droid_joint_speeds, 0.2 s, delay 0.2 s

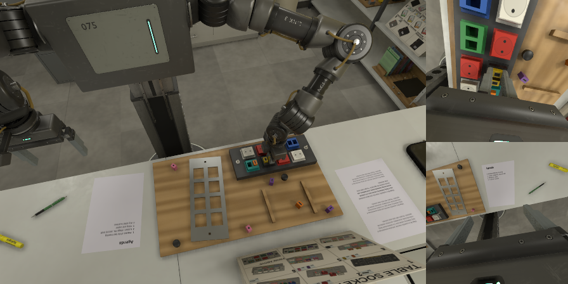R joints 123 33 -102 140 -72 22 -162, 366 -202 429, 0 0 -100, 0 -100 0, 110. L joints 66 65 -114 115 -50 -28 43, 313 414 73, 0 0 -100, 100 0 0, 19. Torso joints 849. Base. Camera 745 130 935, -54 7 -84, 20 98 -4

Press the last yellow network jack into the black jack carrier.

[0.00, 0.01, 0.00, 0.00, 0.00, 0.00, 0.00, 0.00, -0.06, -0.04, 0.00, -0.07, 0.07, -0.01, -0.05, 0.70, 0.000, 0.000, 0.000, 0.00]
